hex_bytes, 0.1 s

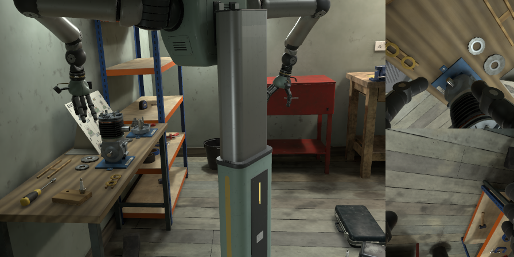R 419 394 1838, -23 96 13, -96 -21 -18, 117, tips 0 -68 145, 23 67 147, 0 67 147, -23 67 147. L -475 311 1418, -10 99 12, -59 -16 79, 46, tips 0 33 145, 23 -101 130, 0 -31 147, -23 -103 129. Base. Camera 596, -1 27 96, 100 5 0

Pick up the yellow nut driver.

8018057FE8008008001118008008008008008008008008008008008008F97A888E7D67AD766A08800800800800800800800800800800800800800800800
